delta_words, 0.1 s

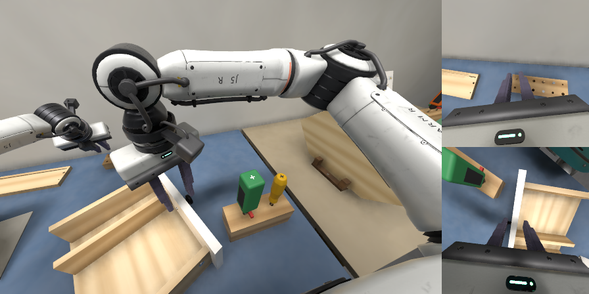R -96 304 188, 2 100 2, -74 3 -67, 44. L -477 381 456, -31 79 53, 86 0 51, 20. Base. Camera 469, 0 64 77, 100 0 0

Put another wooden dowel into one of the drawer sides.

L left 1 down 4 away 1 tipaway 0 B500500500
